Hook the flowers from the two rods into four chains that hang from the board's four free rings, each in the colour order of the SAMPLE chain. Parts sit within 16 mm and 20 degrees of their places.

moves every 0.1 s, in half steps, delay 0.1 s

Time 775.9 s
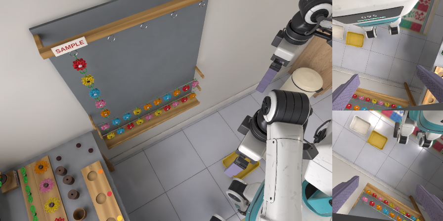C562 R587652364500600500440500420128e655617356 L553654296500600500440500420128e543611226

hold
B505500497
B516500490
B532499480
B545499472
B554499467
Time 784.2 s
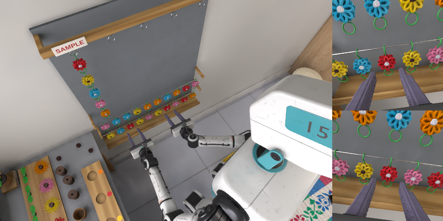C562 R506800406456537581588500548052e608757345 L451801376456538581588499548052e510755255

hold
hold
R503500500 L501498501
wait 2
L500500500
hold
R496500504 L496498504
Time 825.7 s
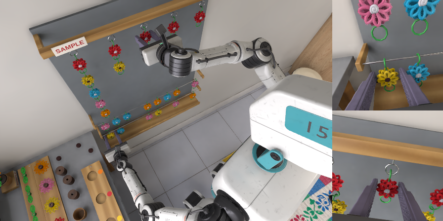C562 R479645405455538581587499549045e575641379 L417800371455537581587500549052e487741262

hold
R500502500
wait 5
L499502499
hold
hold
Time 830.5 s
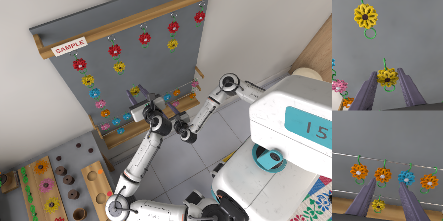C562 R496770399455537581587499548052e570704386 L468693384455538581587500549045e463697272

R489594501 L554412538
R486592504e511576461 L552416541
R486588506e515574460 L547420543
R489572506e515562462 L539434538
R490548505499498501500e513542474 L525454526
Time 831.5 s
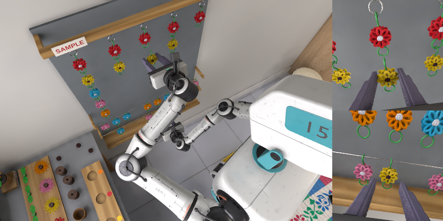C562 R491800400454537581587500549052e572726372 L484666397455538581587500549045e472679294

hold
R499500501 L499500501
R495500509 L493500507
R491500516 L487500518
R487500523 L483502525
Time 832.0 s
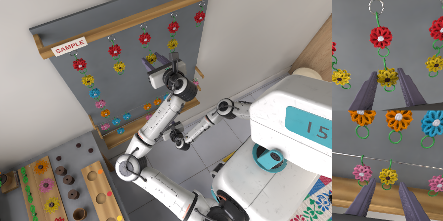C562 R490800402455537581587500549052e572726372 L483666399455538581587500549045e472679295

R484500526 L484500526
R484500529 L486500525
R486500528 L488502522
R490500520 L491508516
R492500512 L495512512
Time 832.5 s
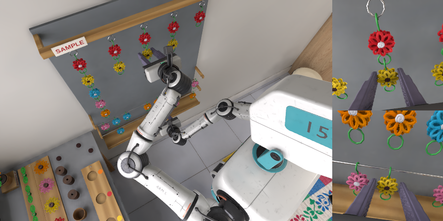C562 R487800409455537581587500549052e571726371 L479667405455538581587500549045e473679297

L497514506
R499500501 L499514501
hold
L500502500
hold
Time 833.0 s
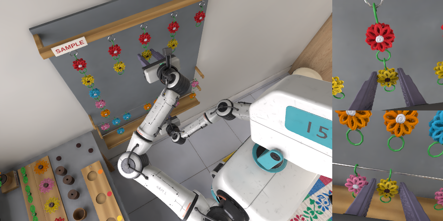C562 R486800410454537581587500549052e571726371 L479669406455537581587500549045e473681296

hold
R500500500500500500491 L500500500500500500507
hold
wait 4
R500498500 L503500497
R500492500 L504500493
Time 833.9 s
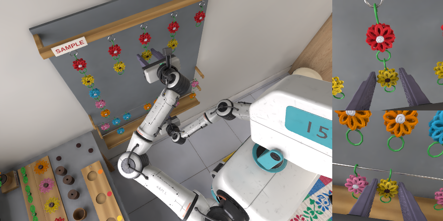C562 R486800410454537581587500549045e571725371 L479669406455537581587500549052e473681296

R501486499 L508500485
R504486493 L513500477
R508488488 L518508468e494512492
R510492480 L522520461
R517488469 L516544461
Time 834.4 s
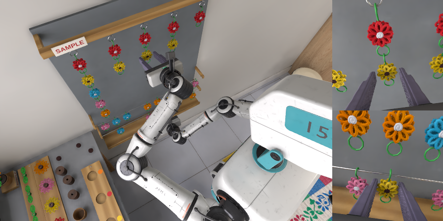C562 R487797408454537581587500549045e572724375 L483670400455537581587500549052e471683294

R523476459 L504568463
R526454462e503472530 L488584468
R528426474 L473588470
R535410494 L462590471
R543404509 L456588474
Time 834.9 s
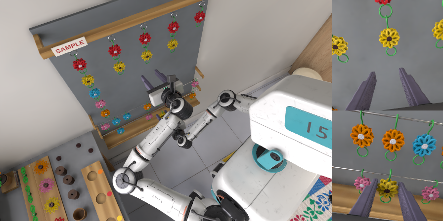C562 R493787399454537581587500550045e573718382 L481688391455537581587500549052e467694284

R546404520 L456588477
R547404526 L459588477
R545404527e539434552 L459588477
R544404529e536430543 L459588477
R542404528e540432539 L459588477
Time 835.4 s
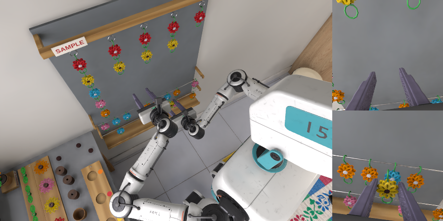C562 R507758405454538580587500550045e585697400 L468714384455537581587500549052e464708263

R541404526e549442536 L461588478
R539404525e548440530 L463588478
R539404525e548438524 L465588479
R538404524e552444520 L464588481
R537406522 L466586480
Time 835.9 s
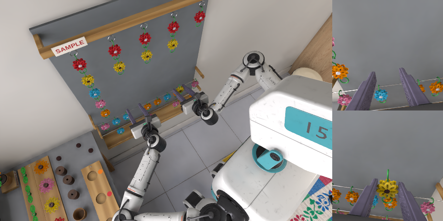C562 R518732411454537581587500549045e600681409 L458739378455537581587500549052e467716250

R535406521 L469588480
R532406518 L469590480
R532406518 L468586482
R532406518 L469586483
R529406518 L474586484
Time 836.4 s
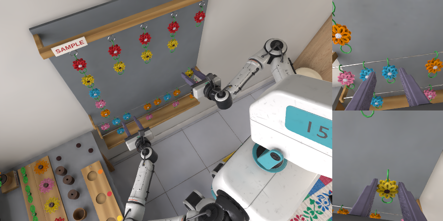C562 R527706416454538581587500549045e616668411 L449763373455537581587500549052e472724244

R528406517 L474588484
R525404517500502500500 L472588486
R522404520e540458488 L471588490
R520408523 L470584494
R518412525 L472578499
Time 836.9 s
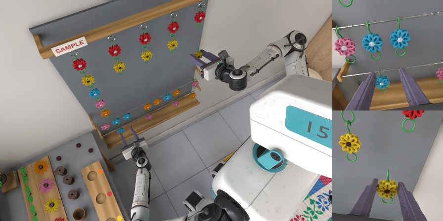C562 R534680421455538581587500549045e628657408 L441787370455537581587500548052e480735246

R512430522 L476566500
R508452518 L483546501
R503474511 L490524499
L497508500
hold
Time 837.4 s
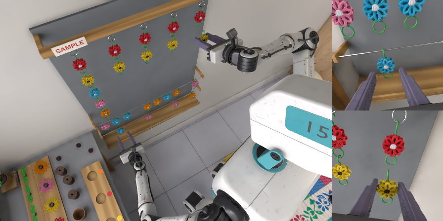C562 R537666426455538581587500549045e632655407 L437800369455537581587500549052e487742250

R500500500
hold
hold
R501498496496500510500
R504498493491498519500
R504498496492498515500
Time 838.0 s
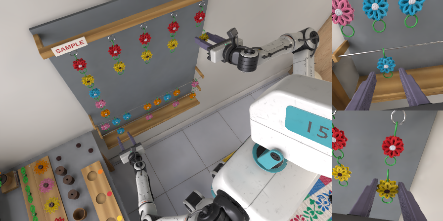C562 R537666425453537580587506549045e634656407 L437800370455537581587500549052e487742250

hold
hold
hold
R489500515 L493500510
R479500529 L488500519
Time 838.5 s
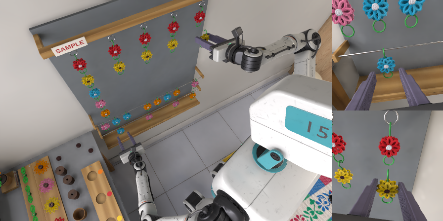C562 R537665425451537579586510549045e634657408 L437800370455537581587500549052e487742251

R478502534 L484500526
R482500529 L483500528
R486500525 L483500528
R488502522 L484500526
R491506516 L490502520
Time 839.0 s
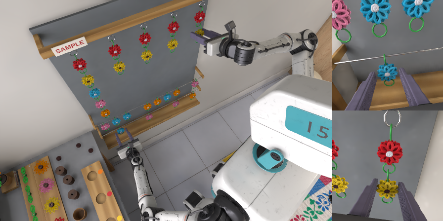C562 R532666433451537579587510549045e632658408 L432800377455537581587500549052e488742260

R493510510 L494500513
R496514504
R499514501
R500508500
hold
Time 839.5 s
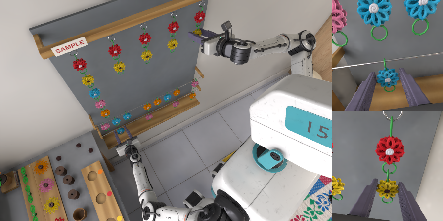C562 R531669435451537579586510549045e632660409 L431800379455537581587500549052e489742262

hold
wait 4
R500498500500500500507 L500500500499500499491
hold
R500500500
hold
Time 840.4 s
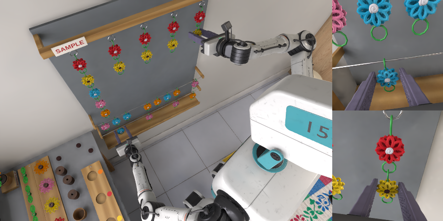C562 R531669435451537579586510549045e632660409 L431800379455538581587500549045e488741262

hold
hold
R501500499 L499496501
R504500493 L499490501
R509500484 L501486499
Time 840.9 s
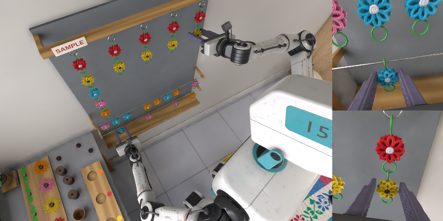C562 R531669435451537579586510549052e632660409 L431799379455538581587500549045e487741262

R513500477e507490495 L505486494
R518506468 L508488485
R523520459 L512492478
R521542459 L517488469
R511566464 L522472461501500501500
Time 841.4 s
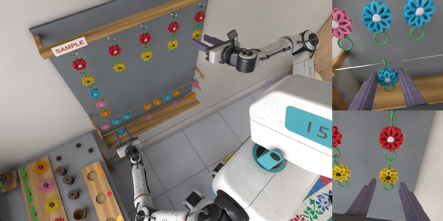C562 R536673425451537579586510549052e634659408 L434796375455538581587500549045e482737255

R497582470 L524448462
R483586474500502497500 L523420472e462452447
R475586480501502496500 L522402488
R471586482 L524396500
R469586483500500497500 L526394510
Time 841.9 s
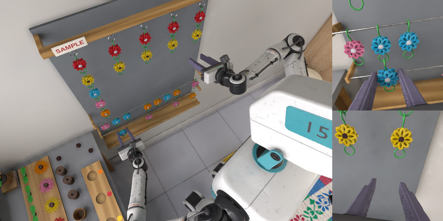C562 R532696419452537580587509549052e623667411 L440774368455538581587500549045e472725242

R469586483501500496500e444530503 L526394513
R471586484e446532500 L522396514
R472584483 L522396514
R472584483500500497500 L523396516
R471586482501500496500 L523396516
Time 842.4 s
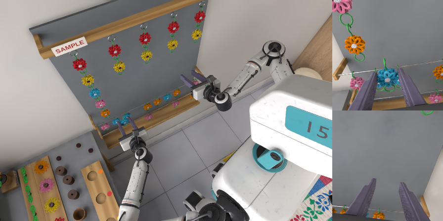C562 R524720414453537580587506548052e608677411 L447746372455538581587500549045e465712243

R469586483 L522396514
R469584483500498497500 L522396514
R471584482500498497500 L523396516
R471586482501500499500 L522396514
R470586486501500499500e455546475 L521396516
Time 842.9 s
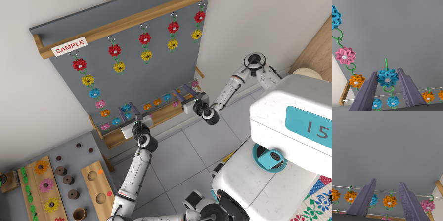C562 R515743410454537581587503548052e595691406 L453717375455538581587500549045e461701250

R468584487501500496500 L521398519
R467582492 L518400522
R467580495 L515404525
R472564499500498497500 L511420524
R482542500 L507448517
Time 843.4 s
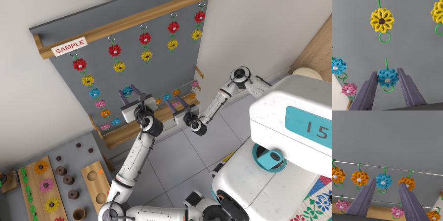C562 R507765408455537581588500548052e585704398 L458692381455538581587500549045e460689261

R489522501 L503472508
L500488503
R500502500
hold
hold
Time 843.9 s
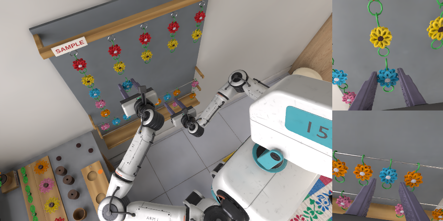C562 R505767408455538581587500549052e584705397 L458688382455538581587500549045e460687263

R495500509 L490500508
R490500518 L482500516
R487500526 L481500524
R484500529 L484500526
R484500529 L486500525
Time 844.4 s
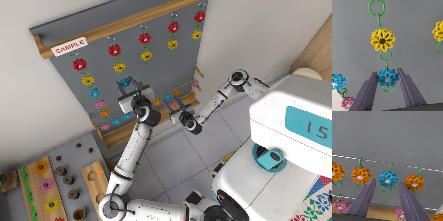C562 R502768413455538581587500549052e584704398 L455688387455538581587500549045e460687266

R484500526 L488502522
R488500519 L489506515
R492500512 L493512510
L497514506
R499498501 L499514504
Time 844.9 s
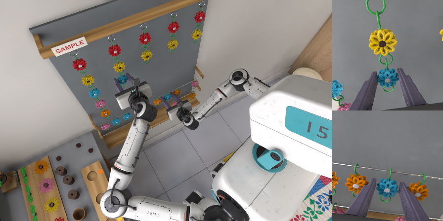C562 R500768418455538581587500549052e584704398 L452690391455538581587500549045e461688268

hold
L500502500
hold
hold
R500500500500500500491 L500500500500500500507
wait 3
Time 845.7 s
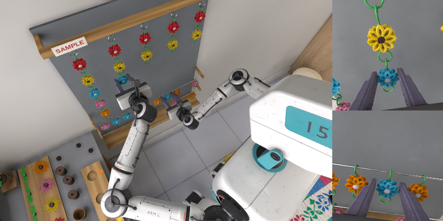C562 R500768418455538581587500549052e585704398 L452691391455537581587500549045e461689268

hold
hold
hold
R500494500 L503500494
R501488499 L505500488
R504486496 L510500480
